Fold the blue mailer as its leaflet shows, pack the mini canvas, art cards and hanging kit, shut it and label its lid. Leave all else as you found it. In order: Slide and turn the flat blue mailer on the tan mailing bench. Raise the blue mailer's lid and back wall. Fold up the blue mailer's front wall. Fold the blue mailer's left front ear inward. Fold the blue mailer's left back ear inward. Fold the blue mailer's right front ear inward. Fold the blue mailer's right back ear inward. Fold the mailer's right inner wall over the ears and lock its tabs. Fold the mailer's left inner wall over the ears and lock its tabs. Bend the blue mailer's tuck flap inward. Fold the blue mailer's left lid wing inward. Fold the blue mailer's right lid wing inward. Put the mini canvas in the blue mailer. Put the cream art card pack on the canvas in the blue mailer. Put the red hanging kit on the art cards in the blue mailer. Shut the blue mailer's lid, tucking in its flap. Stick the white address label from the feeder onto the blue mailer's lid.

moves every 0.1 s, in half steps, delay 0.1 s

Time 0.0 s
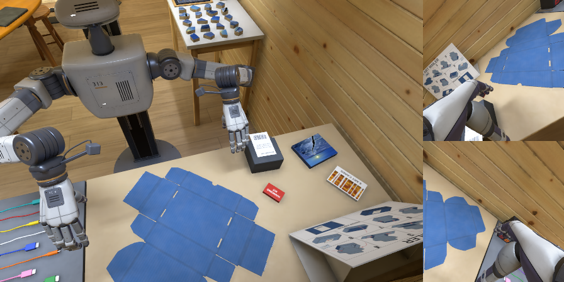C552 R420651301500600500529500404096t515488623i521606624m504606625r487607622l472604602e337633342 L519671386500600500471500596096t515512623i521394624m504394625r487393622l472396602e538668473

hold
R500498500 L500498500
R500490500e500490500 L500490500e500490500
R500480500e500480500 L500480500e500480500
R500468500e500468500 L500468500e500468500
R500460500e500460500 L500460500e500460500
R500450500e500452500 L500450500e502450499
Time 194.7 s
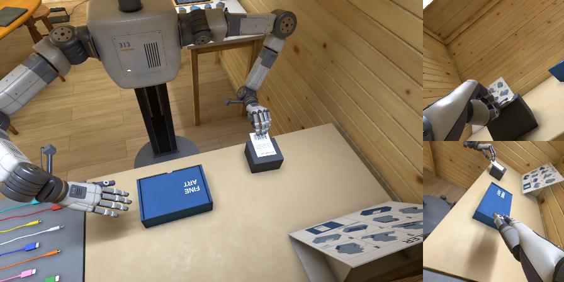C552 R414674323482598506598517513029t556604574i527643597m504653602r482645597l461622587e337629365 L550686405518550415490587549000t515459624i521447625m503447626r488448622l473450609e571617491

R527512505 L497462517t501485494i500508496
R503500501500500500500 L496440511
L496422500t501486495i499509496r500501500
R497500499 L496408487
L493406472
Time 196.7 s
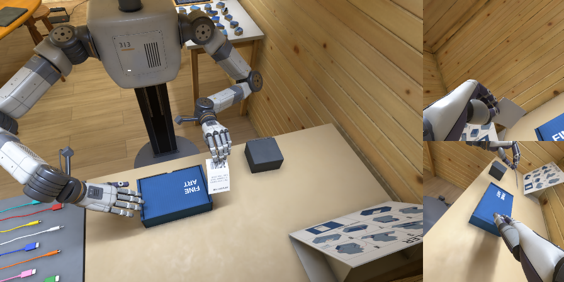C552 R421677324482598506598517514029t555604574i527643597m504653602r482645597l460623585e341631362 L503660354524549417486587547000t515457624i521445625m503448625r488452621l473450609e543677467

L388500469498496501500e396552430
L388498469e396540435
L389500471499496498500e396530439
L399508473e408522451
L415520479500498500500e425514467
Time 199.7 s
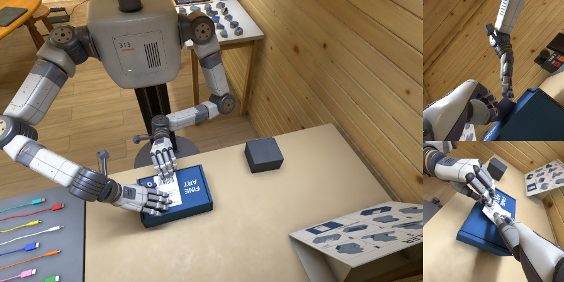C552 R441687328483598506598516513030t555604574i527644597m505655600r482645597l460623585e355637358 L462680351532547417506586551000t515457624i521445625m503449625r488452621l473450609e514691453

Rm498498503
Rm497497504
Rr500498502
Rm496495506 Lt499489496i500508497
Rr500498503 Lt499495498i500503499m501502499
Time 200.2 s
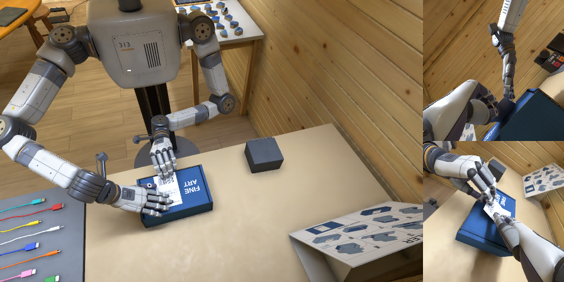C552 R441689328487599506598513513031t555604574i527644597m506657597r482646596l460623585e353638359 L461680351531546417506586551000t515457624i521445625m503449625r488452621l473450609e514691453

Rm496495507 Lt500501500i500499500m500499500r500499500l500499500
R498514501m495495507 Lt500503500i500497500m500497500r500497500l500497500
Rm495493508r500498502 Lt500505500i500495500m499495500r500495500l499495500
Rm495492509r500497503 Lt500510500i500492500m500490500r500492500l500485501
Rm495491509r500498502 Lt500510500i500495500r500491500l500487500
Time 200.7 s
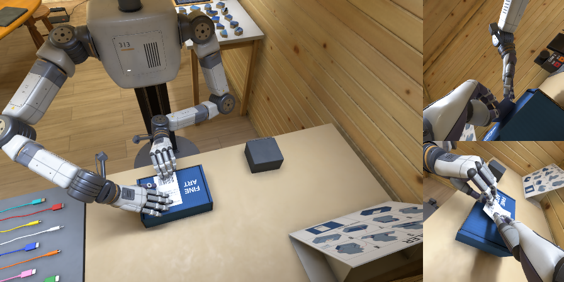C552 R441689329487599505598512513031t555604574i527644597m506657598r482646597l460623585e353638359 L461680351531546417506586550002t515461624i521442625m503446625r488449621l473448609e514691453

Rm495491509 Lt499509499r500491501l501493500
Rm495491510 L502500499502500499500t498508499i500498500m501497500r500492501l500496499
Rm495492509 L501498497512496503500
L500496496525494506500t498505500i500497500m500497500r499496500l500496500
Rm495491510r501498502 L497496495535492508500t498503500
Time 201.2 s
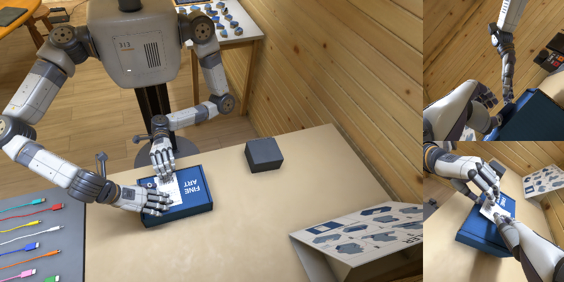C552 R441689329487599505598512513031t555604574i527644597m505656599r482645597l460623585e353638359 L461680350532549419505585553023t516474624i521436625m504436625r488436622l472434609e513691453

Rm495490511 L498494496537492509500t498501500
L497496499538492511500t499500500
Rm495489512 L496496502538492511500t500498500i500501500m500501500r500501500l500501500
Rm495488512r502499501 L496498506531492510500t501497500e461502479
Rm495488512 L497498512522494509500t501499500
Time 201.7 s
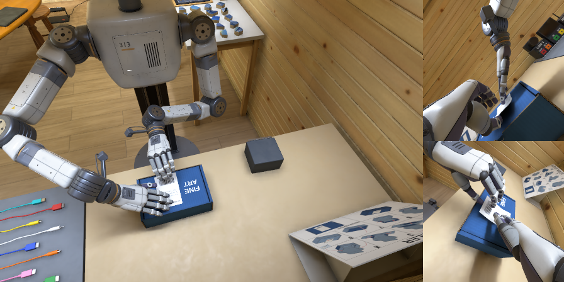C552 R441689329487599505598512513031t555604574i527644597m504655599r481644598l460623585e353638359 L461680351532573440495565576026t514476624i521434625m504434625r487434621l473432609e503693449

Rm495488513 L497500521511496510500t501497500
Rm495487513 L494500529501496511500t501492498i500504499m500502499r500501500l500501500
L493504537492496511500t500497500i500502500m500501500
L492510544485496511500t500499500i500500501l500501500
Rr501499501 L491520551478496510500t500503502i500499501
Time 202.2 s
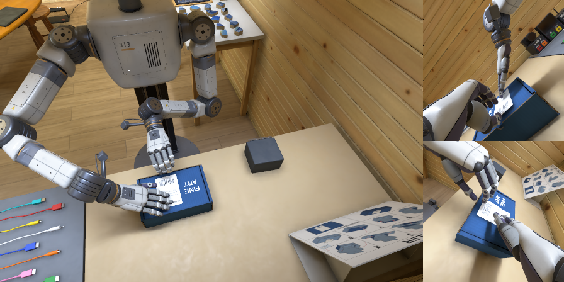C552 R441689329488599506598511513030t555604574i527644597m504655600r483644598l460623585e353638359 L459680358527580446486558580017t515469623i521438624m504436625r487436621l472433609e498694452

Rm496487513 L489528556472496511500t500499500i500501500m500501500e527502571
Rm496486513 L490524540477498509500t500500501i500501500
L497512517t500499500
Rm496486513 L500504500i500499500
Rr500500501 Lm500499500
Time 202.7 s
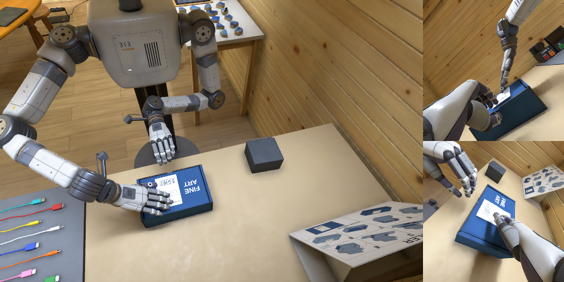C552 R442688329488599505598512513030t555604574i527644597m504654601r483643599l460623585e353638359 L457684368523571434480570568018t515470624i521437625m504437625r487436621l472434609e503695465

Rm496486514
Rr499501499
hold
L502502495
Rm497485514
L502502495
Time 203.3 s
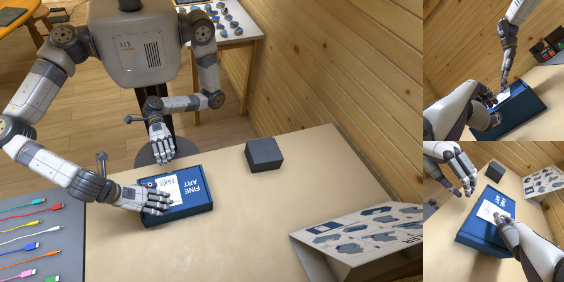C552 R442689329488599506598511513030t555604574i527644597m504654601r483645598l460623585e353638359 L457684368523572434480570569019t515470624i521436625m504436625r487436621l472434609e503695465

Rm497484515
hold
hold
R494514496 L497544495491502500500
R496508495 L493580490481504498500
R495502494500500513500 L497574484483504497500
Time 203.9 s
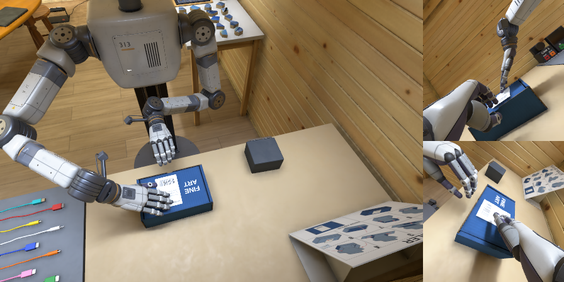C552 R442688329488599506598511513030t555604574i527644597m504654601r483645598l460623585e353638359 L456686367523570432480571567019t515470624i521436625m504436625r487436621l472434609e504694466

R494500496 L502538477491502500500e514496487
R489504510 L504512480
R484508527 L500504491
R480510541m500489510
R480512545m501489510
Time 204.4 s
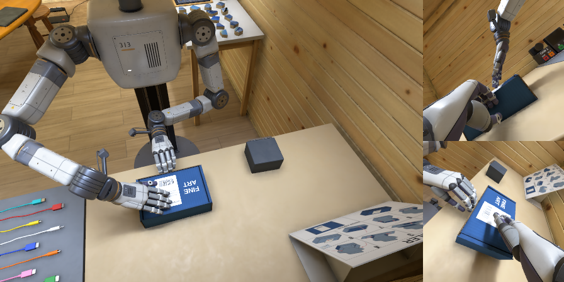C552 R441687330485599505598514513028t555604574i527644597m499650605r483645598l460623585e353637359 L456696363522564427481576562019t515470624i521436625m504436625r487436621l472434609e507694465

R480512547m506490509
R482512546m508491509
R482512546m510492508
R483512548m510493507
R483512548m511493507
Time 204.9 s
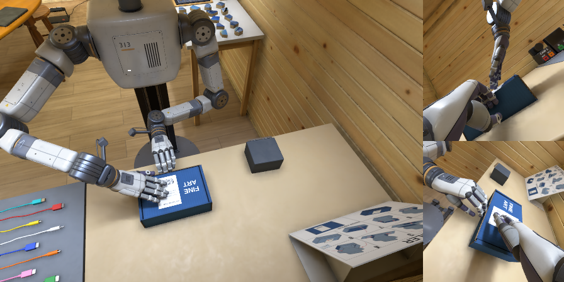C552 R438687340486599505598514512028t555604574i527644597m497650605r482645598l460623585e345637362 L456696364522565427481576562018t515470624i521436625m504437625r487436621l472434609e507694465

R484510545m507493506 Lm500500501
R486510531m508494506
R492510515m508494505
Lm501499500
Rm507495505
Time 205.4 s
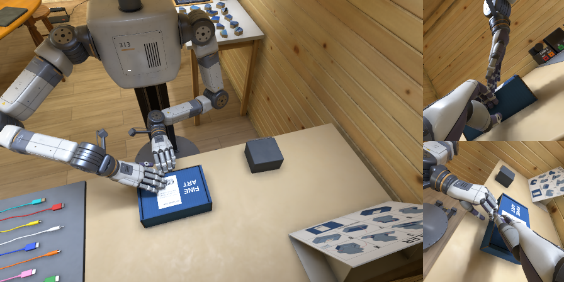C552 R435688348485599505598514512028t555604574i527644597m504651604r482645598l460623585e341637365 L456696364522565427481576562018t515470624i521436625m504437626r487436621l472434609e507694465

Rm507495505
R498492505
R498466505
R478446500502502504500m503495505 L502492508504502500500t500502500i500498500m500496501r500498500l500498500
R441444493501510502500m497503497 L506474526512504503500m499495501
R408454489500518500500m495506494 L516454530523506507500m499497500
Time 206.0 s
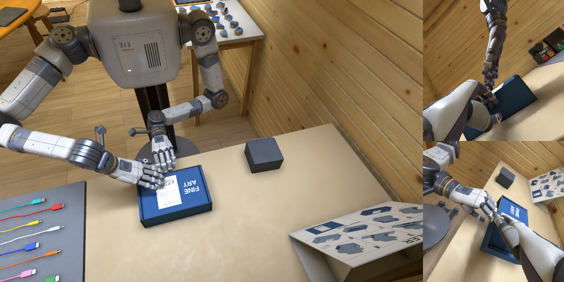C552 R434682349483598506598516512026t555604574i527644597m511646609r482645598l460623585e341635364 L456695364522565427482576563019t515470624i521436625m505436625r487435621l472433609e507694466

R398458487500522500500m495506494 L526436517532508507500m500500499
R398458487501524497500e417456558 L538430500537510509500e511498468
R403460487501522497500 L543432493537510509500m500501500e511496444
R404460484501522497500 L554440488532512507500t500512500i500488500m500489500r500488500l500488500
R405458486502522499500 L572452483524516504500t500524500i500476500m500478500r501480501l500476499
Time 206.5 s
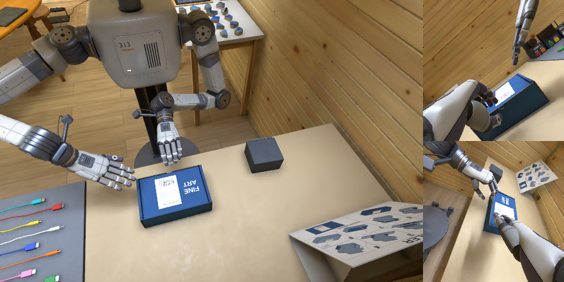C552 R410671346486599509599514494029t555604574i527644597m505653602r482645598l460623585e320625377 L463682368512583446482556581023t515472624i521434625m504434625r487434621l472432609e510693462

R424468490502518499500 L591466477517518503500t500524500i500476500m500480500r501482501l499478498
R460482495 L605476470512520501500m500485500r500484500l500488497
L610484465509520500500l501497499
L612486464509520500500
L612486464510520502500t500501500l500497499
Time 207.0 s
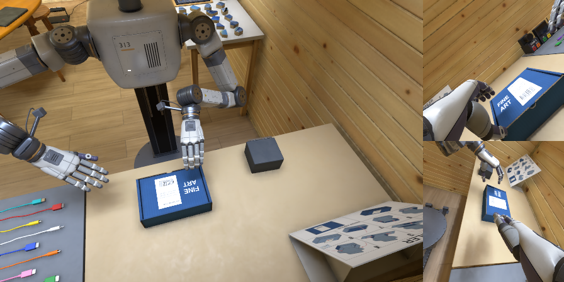C552 R395664344489599511598513483029t555604574i527644597m505653602r482645598l460623585e311619388 L485673362504590458495543590074t515498624i521408626m504409626r488408622l473409609e530685456

L609486468510520502500e602420518
L609486468509520500500e594416520
L609486468507520501500
L587488474505514502500
L549492486
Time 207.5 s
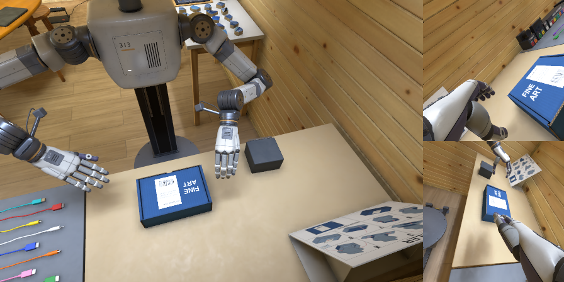C552 R395665344488599511598514483029t555604574i527644597m505653602r482645598l460623585e311619388 L513670354497594465511535593076t515499624i521408626m504408625r487407622l472406608e555665460

hold
hold
L497500499500500500500
hold
L500502500
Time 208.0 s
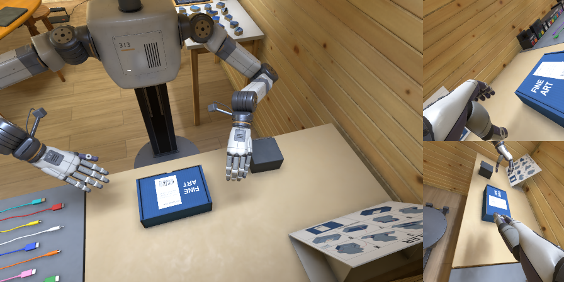C552 R395665344488599511598514483029t555604574i527644597m505653602r482645598l460623585e311619387 L519669352495594466513534593076t515499624i521408626m504408625r487407622l472406608e558661461

hold
hold
hold
hold
hold
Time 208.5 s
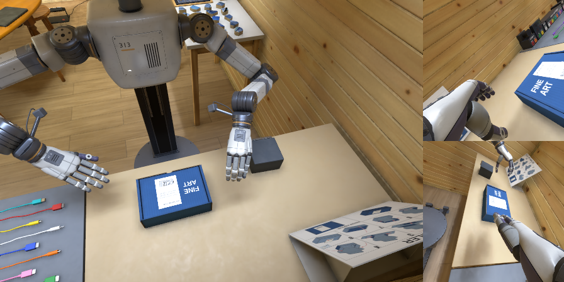C552 R395665344488599511598514483029t555604574i527644597m505653602r482645598l460623585e311619387 L519669352495594466513534593076t515499624i521408626m504408625r487407622l472406608e558661461

hold
hold
hold
hold
hold
